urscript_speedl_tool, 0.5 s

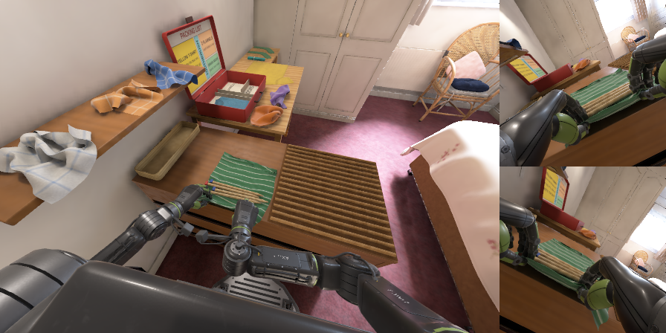R -35 586 278, -9 88 47, 27 -43 86, 0, tips 15 45 121, 20 56 125, 4 55 123, -12 53 121, -27 54 109. L -163 584 321, 34 88 33, -28 43 -86, 1, tips 16 -42 122, 21 -55 124, 4 -59 124, -13 -65 121, -27 -56 109. Base. Head 12 50. Camera 1309, 0 77 64, 100 0 0

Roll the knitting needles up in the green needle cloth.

speedl(in_tool([0.001, 0.053, -0.024, 0.30, 0.00, 0.07]), a=5) # right
rq_move(255) # right
set_thumb([0.000, 0.000, 0.000]) # right
set_index([0.000, 0.000, 0.000]) # right
set_middle([0.000, 0.000, 0.000]) # right
set_ring([0.000, -0.003, 0.000]) # right
set_little([0.000, 0.000, 0.000]) # right
speedl(in_tool([0.002, -0.044, -0.007, -0.29, 0.00, -0.07]), a=5) # left
rq_move(255) # left
set_thumb([0.000, 0.000, 0.000]) # left
set_index([0.000, 0.000, 0.000]) # left
set_middle([0.000, 0.000, 0.000]) # left
set_ring([0.000, 0.000, 0.000]) # left
set_little([0.000, 0.000, 0.000]) # left
set_base([0.000, 0.000, 0.000])
set_head([0.00, 0.00])
